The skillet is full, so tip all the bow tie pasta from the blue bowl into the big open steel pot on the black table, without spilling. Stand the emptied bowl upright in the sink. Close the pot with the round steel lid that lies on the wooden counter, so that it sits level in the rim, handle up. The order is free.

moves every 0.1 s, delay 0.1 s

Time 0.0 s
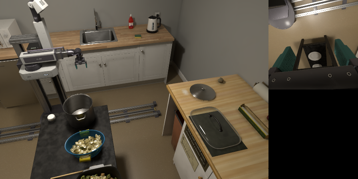C542 R356783656500600500597500523094e331735650

hold
R500498500
R500492500e500492500
R500483500e500484500
R500474500e500477500
R500468500e500474500
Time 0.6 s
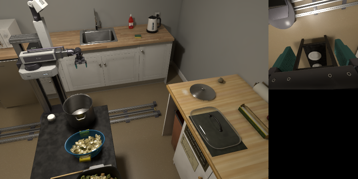C542 R356781656500600500597500523094e331732650

R500468500e500475500
R500468500e500475500
R500469500e500475500
R500469500e500475500
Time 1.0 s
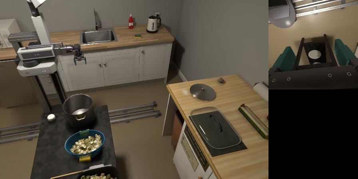C542 R356771656500600500597500523094e331722650

R500472500e500475500
R500480500e500480500
hold
R500498500
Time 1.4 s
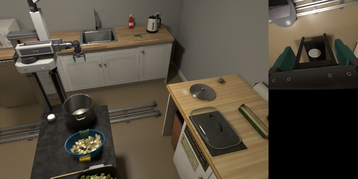C542 R356761656500600500597500523094e331712650

hold
hold
hold
B500501500
B500507500
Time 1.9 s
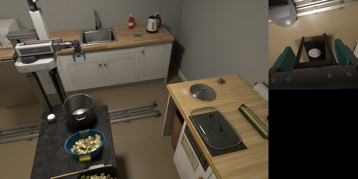C542 R356761656500600500597500523094e331712650

B500516500
B500527500
B500536500
B500545500
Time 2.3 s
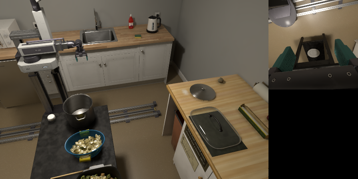C542 R363760657500600500597500523094e337712651

B500552500
B500558500
B501563500
B501567500
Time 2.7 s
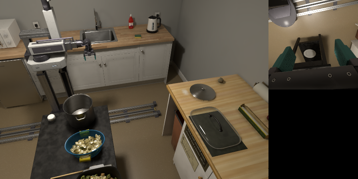C542 R385760663500600500597500523094e358712656

B500570500
B500570500
B500570500
B500568500
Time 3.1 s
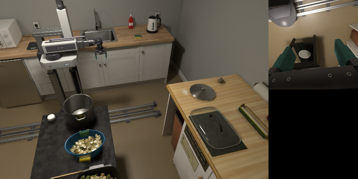C542 R414761669500600500597500523094e386712662

B500565500
B500560501
B500554501
B500548500
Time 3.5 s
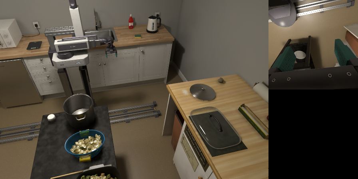C542 R441761676500600500597500523094e413712669

B501540500
B501530500
B500521500
B499511500
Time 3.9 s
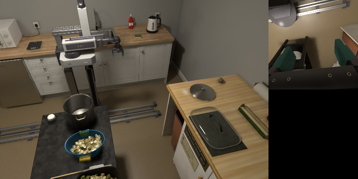C542 R456761679500600500597500523094e431712673

hold
hold
hold
hold
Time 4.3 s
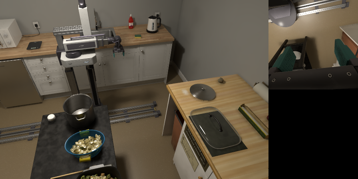C542 R457760680500600500597500523094e433712674

hold
R495500489500501500460
R489500477499502499460
R482500462499504499460
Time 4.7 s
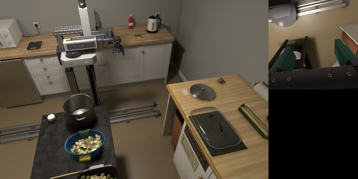C542 R456761677500600500597500522094e433712673

R479500451498505498460
R486500443497506499460
R495500439497507499500
R501500437497509499500
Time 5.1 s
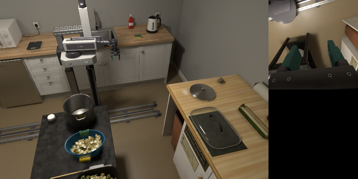C542 R450760658502600498599498516060e425712660

R499500437497509499500
R496500438496509499500
R493500438496510499500
R489500438497510500500
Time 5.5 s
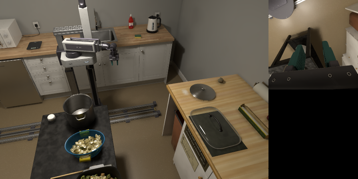C542 R450760635503600494600497504042e424712643

R485499439497510500500
R481499439497510500500
R479499441496511500500
R476500442497511501500
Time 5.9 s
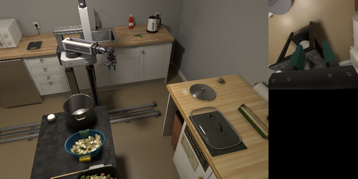C542 R444760611502600491600497491042e420712626

R473500444497511501500
R469500445497510501500
R466500448497510501500
R463500449497510501500
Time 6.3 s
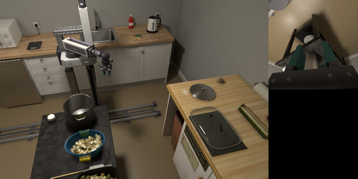C542 R434760590500599488597497477042e413712611

R460499451497511502500
R458499453497510502500
R456499456497510502500
R453499459497510502500
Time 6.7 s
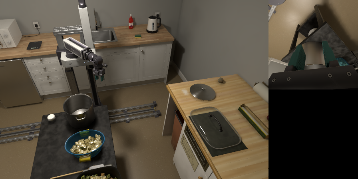C542 R418760571497599486593498464042e403712597

R451499461497510503500
R449499463497509503500
R448499466497508503500
R455499474498507503500
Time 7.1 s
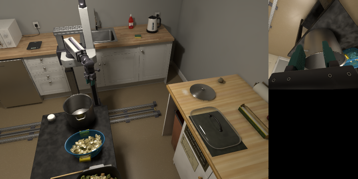C542 R400760556493598484588499453042e391712586

R466499482499505502500
R481499490499503502500
hold
hold
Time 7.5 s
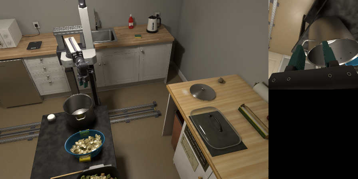C542 R388760550490598483585500448042e382712581

hold
R504500491500496501500
R509500480501492502500
R515500466501486503500
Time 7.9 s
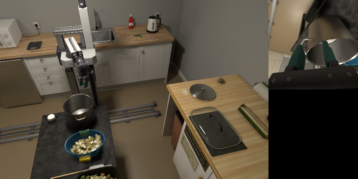C542 R389759548489598482587501450042e382712580

R519500457502482503500
R521500453502479504500
R522500452502479504500
R522499452501479504500
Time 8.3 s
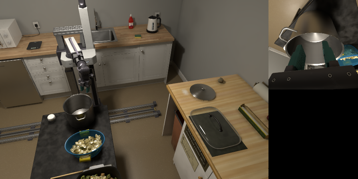C542 R396759532489598482596506472042e389712565

R521499451501480504500
R521499451501480505500
R521500452501480505500
R522500452501479505500
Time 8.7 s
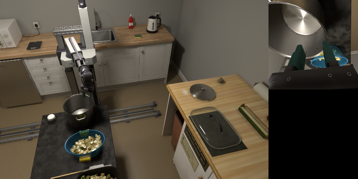C542 R405759513488597481599513500042e398712547

R521500452501479504500
R521499452502479504500
R521499452502479504500
R521499452502480505500
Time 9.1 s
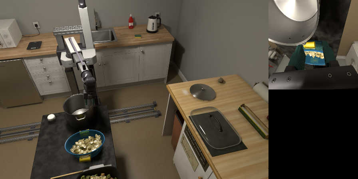C542 R413759494487597480594518528042e407712529

R521500452501480505500
R521500451501480505500
R522500452501479505500
R521499452502479505500
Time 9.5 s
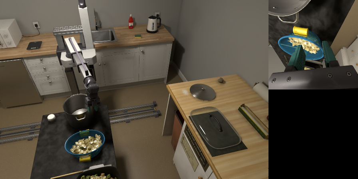C542 R422759476487597478582523553042e416712511

R521499452502480505500
R521499452502480505500
R521499454502480505500
R517499461501483504500
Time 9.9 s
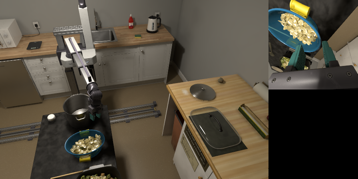C542 R430759457486596478562526574042e425712493

R513499471501488503500
R507499484
R503500494500497500500
hold
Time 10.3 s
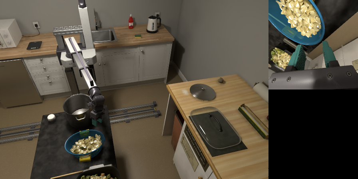C542 R435759447486596477550527582042e431712481

hold
hold
R500502500
R500507500e500507500
R500516500e500515500
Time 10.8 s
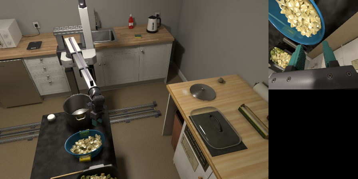C542 R435759447486596477549527583042e430712481

R500524500e500522499
R500531500e500525498
R500531500e500525498
R500531500e500525498
